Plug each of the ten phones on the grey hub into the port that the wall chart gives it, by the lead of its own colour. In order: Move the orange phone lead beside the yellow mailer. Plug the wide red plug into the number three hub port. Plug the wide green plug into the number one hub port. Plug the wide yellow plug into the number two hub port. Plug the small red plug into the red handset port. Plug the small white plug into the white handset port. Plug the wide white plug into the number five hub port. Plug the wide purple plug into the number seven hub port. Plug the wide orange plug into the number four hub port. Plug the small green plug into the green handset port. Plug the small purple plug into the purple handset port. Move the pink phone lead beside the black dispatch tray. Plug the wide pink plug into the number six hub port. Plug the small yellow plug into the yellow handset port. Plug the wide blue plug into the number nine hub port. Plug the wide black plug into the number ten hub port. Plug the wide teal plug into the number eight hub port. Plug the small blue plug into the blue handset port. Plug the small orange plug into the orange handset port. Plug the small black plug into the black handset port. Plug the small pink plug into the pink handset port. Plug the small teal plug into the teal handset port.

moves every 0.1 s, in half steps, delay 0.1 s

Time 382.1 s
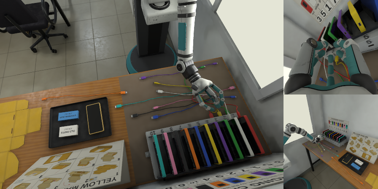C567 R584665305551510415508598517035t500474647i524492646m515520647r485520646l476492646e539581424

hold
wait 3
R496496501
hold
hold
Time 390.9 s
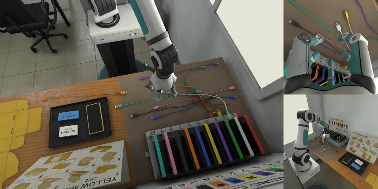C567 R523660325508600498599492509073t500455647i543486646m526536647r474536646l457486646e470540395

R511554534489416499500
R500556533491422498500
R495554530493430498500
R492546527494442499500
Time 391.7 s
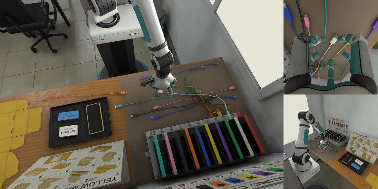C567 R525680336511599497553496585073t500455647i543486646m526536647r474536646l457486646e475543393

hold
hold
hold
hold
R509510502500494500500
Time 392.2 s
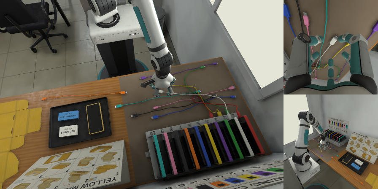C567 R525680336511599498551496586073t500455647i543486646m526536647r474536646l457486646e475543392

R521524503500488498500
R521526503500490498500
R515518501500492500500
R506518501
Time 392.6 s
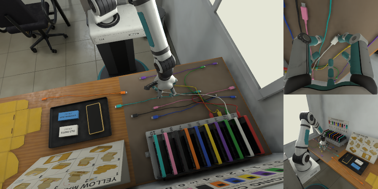C567 R529685336512599498545496589073t500455647i543486646m526536647r474536646l457486646e479546389

R500520502
R499520502
R498516500
R499514502500500498500
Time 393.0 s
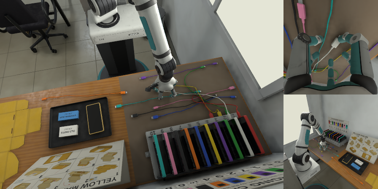C567 R529688336511599499544496590073t500455647i542486645m526536647r474536646l457486646e480548388

Ri501499503
hold
hold
R500512502500500498500t500504500i503499503m498497500r502497500l503501500
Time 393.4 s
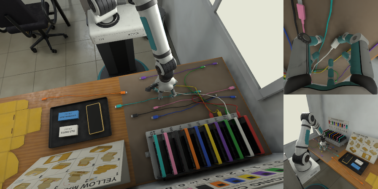C567 R529689336510599498544497590073t500455647i541486645m526536647r474536646l457486646e481548387

R500512502500498498500t500505500i503499502m497496500r502496500l505501500
R502512501500498498500t500505500m497496500r502496500
R500512502500498500500t500505500m497496500r503496500l505501500
R500512502500498500500t500505500m497496500r503496500l504502500
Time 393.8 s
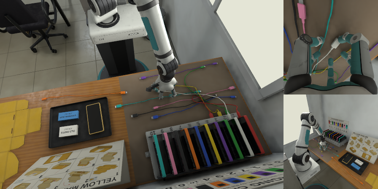C567 R529689336507600498543498590063t500461647i542487644m523532647r476532646l462487646e482549387

R500512502502498500500t500505500m497496500l504502500
R499512504502498500500t500505500i503498502m497496500r503496500l504502500
R501512504500498500500t500505500m497496500r503496500l504501500
R500512502500498500500t500505500m497496500l505501500
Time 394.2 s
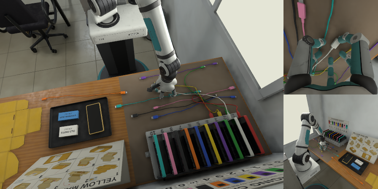C567 R529689336504600499542499591052t500467647i542486644m520527647r480528646l466489646e483550387

R499512502500498500500t500505500m497496500r503496500l505501500
R499512502500498500500t500505500m497496500r503496500l504501500
Rt500505500m497496500l504502500
R499512502502498500500t500505500m497496500r503496500l504502500
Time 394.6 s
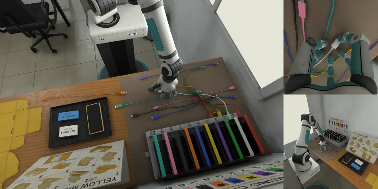C567 R529690336501600499541500591042t500472647i543486644m517523647r482524646l471490646e484550387

R499512502502496500500t500505500m497495500r503496500l504502500
R499512504500496500500t500505500m497495500r503496500l505501500
R499512504500498500500t500505500m497495500r503496500l505501500
Rt500505500i503499503m496495500r503496500l505501500
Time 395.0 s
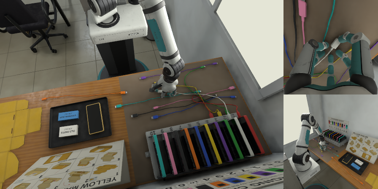C567 R529690337497600500539501592029t500479647i543486644m513518647r486520647l476492647e485551386

Rt500505500m496495500r503496500l505502500
Rt500505500m496495500r503496500l505502500
Rt500505500m496495499r503496500l505502500
Rt500505500m496495499r503496500l505502500
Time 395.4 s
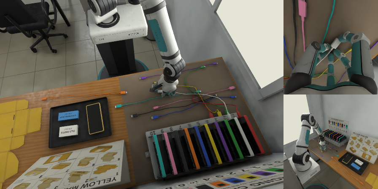C567 R529690336497600500539501592017t500485647i545485645m509512647r489515647l482494647e485551386

Rt500505500m496495500r503496500l505502500
Rt500505500i501500501m497496500r503496500l505502500
Rt500505500m497496500r503496500l505502500
Rt500501500m496494502r503496500l505502500
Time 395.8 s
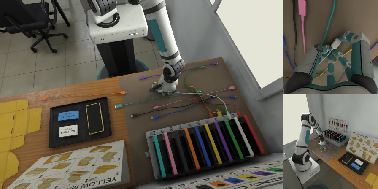C567 R530690336498600500539501592007t500490647i547485646m506508647r492511647l487496647e485551386

R497508503r503495500l506501500
Rt500499499m496495500r504495499l506502499
Rm499500500r506493501l509503501
R496510499r506492500l509503500
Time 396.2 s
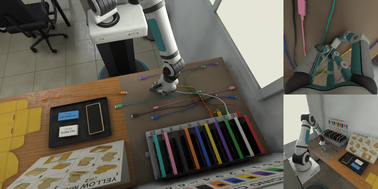C567 R530690337499600500539500592002t500488647i548485647m504502649r494509649l490497649e485551387

R494510501r506491499l509503499
R494512501r505491496l509503496
Rt500505497i494502499m493497497r505491495l510504495
R495508503t500508496i490503498m490493495r507488493l513504493
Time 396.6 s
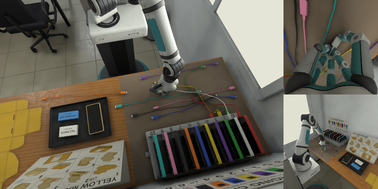C567 R530690336500600500539500592002t500488647i549485647m507501649r497508651l493498651e485551387

R495498505502500508500r506488493
R495486503502500516500r506488493
R500476502500500518500i494502499l513505493
R500470502500500518500t500508496i495501499m489496495r506488493l514505493
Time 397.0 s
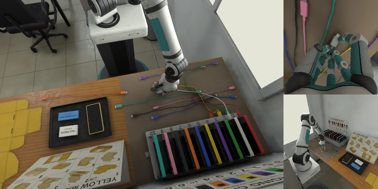C567 R530687337491600501539503592000t500489647i542487646m506497648r499506650l493497651e486551387

R500470502502500518500
R500472500502500516500
R500482500500500510500
Rl514505493
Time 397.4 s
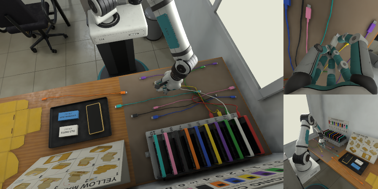C567 R530682336480598502538506592000t500489647i541486646m506495647r500506649l493498651e488552388

hold
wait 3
R498500500
hold
hold
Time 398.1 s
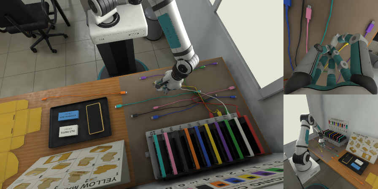C567 R530682337479598502538506592001t500489647i541486646m506495647r501506649l494498650e488552388

hold
R501494498499492502500
R504488493497484503500
R507484486495474505500
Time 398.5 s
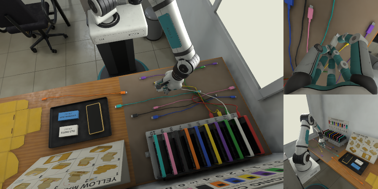C567 R530682336478598500534507594001t500489647i541486646m506495647r501506649l494498650e489552388

R510480481493468506500
R513480478492466508500
R514480480492464508500
R516482482494464508500
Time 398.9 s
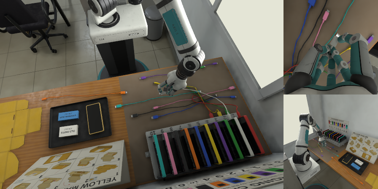C567 R533677331474596488507514599001t500489647i541486646m506495647r501506649l494498650e490552390

R518484481493466506500
R519488485491466506500
R519492487492464508500
R522494488492464508500
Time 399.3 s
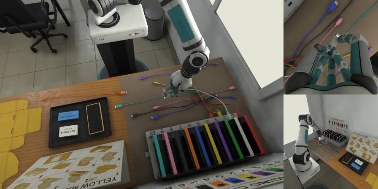C567 R537675327473594478483518597001t500489647i541486646m506495647r501506649l494498650e492552391

R524496488493464506500
R524496490493464506500
R524496490491466506500t500508496i495502499m489498496r504487494l515505493
R526498489492466508500m490499497l514504493
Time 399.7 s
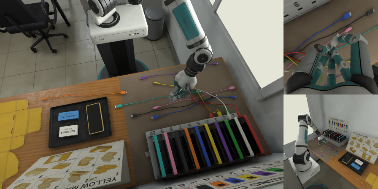C567 R544674323476590465454522586001t500489647i541486646m506495647r501506649l494498650e495554393

R526500487492464508500
R524504488493464506500
R522506488493466506500m489498496l515505492
R521510486492466508500
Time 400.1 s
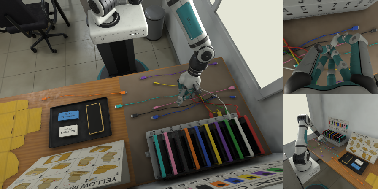C567 R550675320482587454432522570000t500489647i541487646m506495647r501506649l493498650e497555393

R520512483491464506500l514504493
R518516481493464506500
R516518480494466508500l515505492
R516522480493464506500
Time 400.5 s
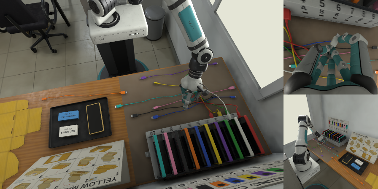C567 R555679315490584446415520548000t500489647i541487646m506495647r501506649l493498650e499558392

R513522478491464506500l514504493
R511524479491466506500t500509496i494502499r505486493l516505492
R513524478493466506500t500508496i495501499r504488494l514504493
R512522481493468506500
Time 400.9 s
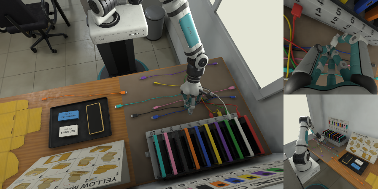C567 R559685310501580441404517522000t500489647i541487646m506495647r501506649l493498651e501561389

R509518485495474505500t500508496r505487493l515504492
R506512490497480503500r504487494
R504508493496488501500
R501502498498494500500
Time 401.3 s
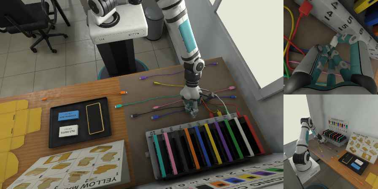C567 R560688307507579439401515507000t500490647i541487646m505495647r500507650l493498651e501563387

hold
hold
R496498501
hold
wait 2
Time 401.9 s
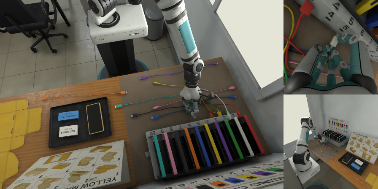C567 R561689307508579439401515506000t500489647i541487646m506495647r500506650l493498651e501563387

hold
hold
R498496500
hold
R498496500
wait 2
R499498494499500496500
R499500488499500494500
R499502486499500494500
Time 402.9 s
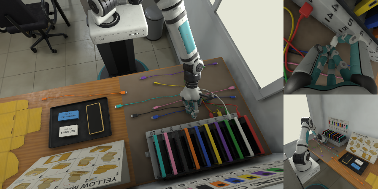C567 R561689305510578438402517506000t500489647i541487646m506495647r500506650l493498651e501563386

R501502485499500494500
R500500490
R500500492500500498500
R501500494t500509495i494502498m489497495r505486492l516505491
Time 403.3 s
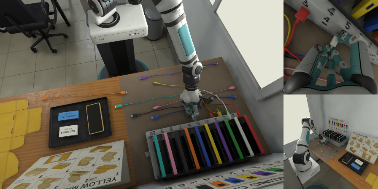C567 R561689303512578438402519506000t500489647i541487646m506495647r501506650l493498650e501564385

R499500494t500510495i493502498m488496495r506484492l517505491
R499500494t500511494i491503498m487495494r507483491l519505490
R499500494i492503498
R499498494l518505490
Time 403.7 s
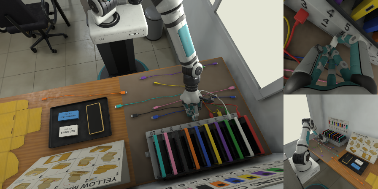C567 R562689302512578438402520506000t500490647i540487646m505494646r502507649l495499650e501565384

Rm487495494l518505490
Ri492503498
hold
hold
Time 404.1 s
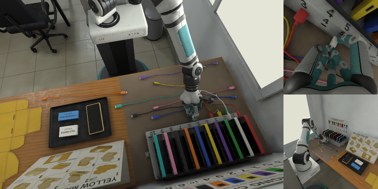C567 R562689302512578438402520506001t500490647i539487646m505494646r502507649l495500650e501565384

R500500498
R498502500
R498502499
R499502496
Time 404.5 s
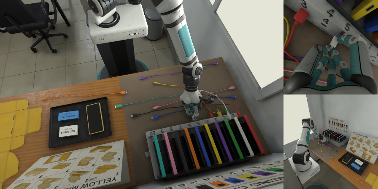C567 R562689302512577438402520506002t500489648i540487646m506494647r503507649l495500650e501565384

R499502494
hold
hold
R499502494
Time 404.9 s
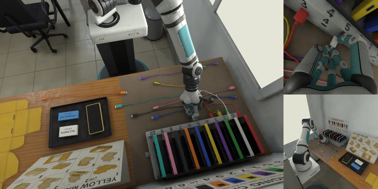C567 R562689302512577438402520506002t500489648i540487646m506494647r503507649l495500649e501565384

hold
hold
Ri492502498
R498500499
R498500500
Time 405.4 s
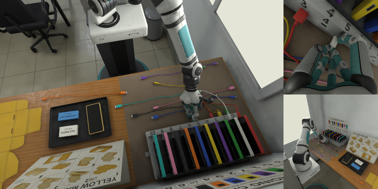C567 R562690302512577438402520506003t500488648i540487646m506494646r504507649l496500649e501565384

R498500500499500506500
R496500501498500515500t500513493
R496500499498500515500
R498500499
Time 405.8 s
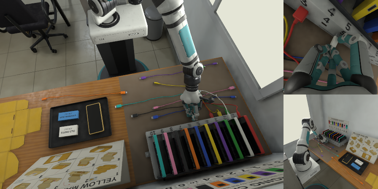C567 R561690302507577437401513505004t500487648i541487646m507494647r505507648l497499649e503566385

hold
R498498500
hold
hold
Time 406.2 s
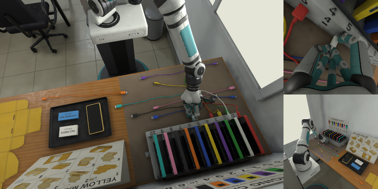C567 R561690302506577437401512505004t500487648i541487646m507494647r505507648l497499649e503566385

hold
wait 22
R497498503
hold
R497498503499500504500
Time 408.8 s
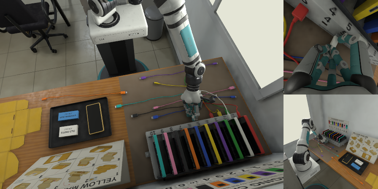C567 R561690302506577437401512505005t500487648i541487646m508494647r505507648l497499649e503566385

R496496501497500511500
R498496500497500513500
R498496500497500513500
R498496499
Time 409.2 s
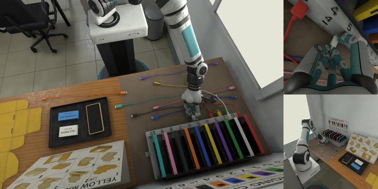C567 R561689302499576435400503505005t500487648i541487646m508494647r505507648l497499649e505568385

R499498496
R499498494
R499498494
hold
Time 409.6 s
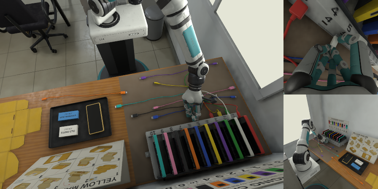C567 R561689301498576435400502505004t500487648i541487646m507494647r505507648l497499649e505568385

hold
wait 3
R500496498494500499500t500515492i489504497m484494492r504481490l518505489
R501496498489500499500t500517490i485505495m481491489r506478487l521506486
R501494498487500497500t500518490m481490489r507477487l522507486
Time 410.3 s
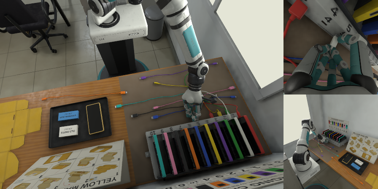C567 R561690301498574433400502505004t500487648i540486646m507494647r505507648l497499649e506569385

R501492498484500496500l522507486
R501492498484500496500i485505495
R502490500484500496500
R501494498485500498500t500514493i496501499m485496494r500483493l514504492
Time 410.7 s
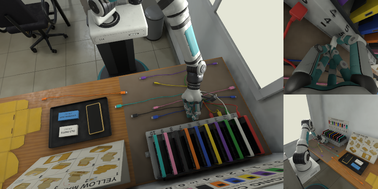C567 R561689301500567426400505505006t500487649i534489644m508493646r508506647l499500648e507569386

R501496498485500498500t500511495i503499501m488501497r497487496l508502496
R503494497486500495500
R504492499486498495500l509502495
Rt500512493i500499500m487498495r499485494l511502494
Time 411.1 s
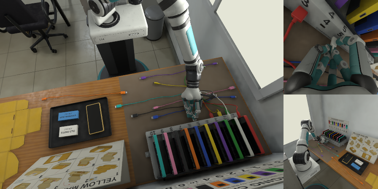C567 R561688301501559419400508504005t500487649i536489645m507494647r507508648l498501648e508571387

R500494498496500499500t500513493i498501499m486497494r500483493l513502493
Rt500513493i496501499m485495494r500482493l514502493
Rt500508498i501500502m495508502r493492500l502499499
Rt500509498i500500502l502499499
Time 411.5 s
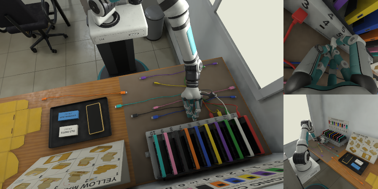C567 R561688301501557418400508504005t500488649i534489644m508495647r507507648l498501648e509571387

Rt500510498i499500502r491495501
Rt500512497
R500496498i496501500
Ri496502500
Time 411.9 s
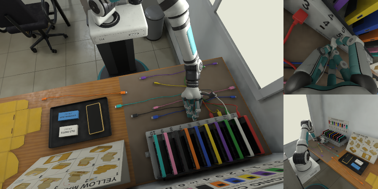C567 R562688301501557418400508504002t500490651i534489646m507498648r502509650l494501650e509571387

Ri496502500l502498500
Ri496501501
Rt500511495i498501499m493501499r499490497l506499498
Rt500517492i491503496m488494494r504483492l514501493
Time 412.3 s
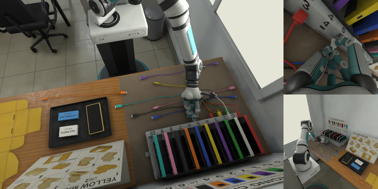C567 R562688301501557418400508504002t500491651i530490647m507499649r501509650l494501650e509571387

Rt500516493i493502497m489496495r503485494l513501494
Ri493502497
hold
R500498498501500496500r502485494
